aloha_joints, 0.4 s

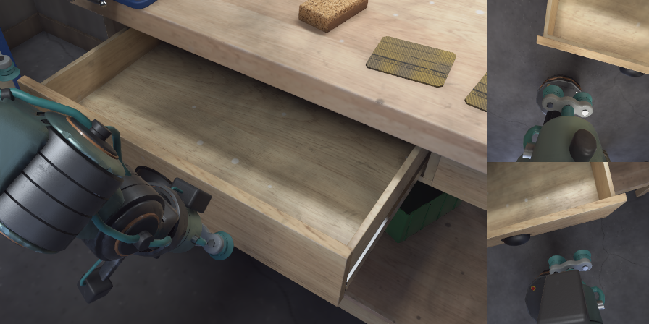R joints 149 -13 -39 129 -40 4 -12, 505 -345 139, 54 0 -84, 0 -100 0, 40. L joints 148 -5 34 91 26 -56 10, 531 42 205, 0 0 -100, 0 -100 0, 40. Torso joints 478. Camera 254 -603 639, 54 42 -73, 58 -81 -3
[2.576, -0.083, 0.601, 1.595, 0.456, -0.979, 0.173, 1.00, 2.596, -0.232, -0.674, 2.255, -0.699, 0.067, -0.208, 1.00, 0.478]

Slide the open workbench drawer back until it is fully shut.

[2.574, -0.084, 0.601, 1.595, 0.456, -0.977, 0.174, 1.00, 2.384, -0.152, -0.523, 2.372, -0.730, 0.734, -0.346, 1.00, 0.478]
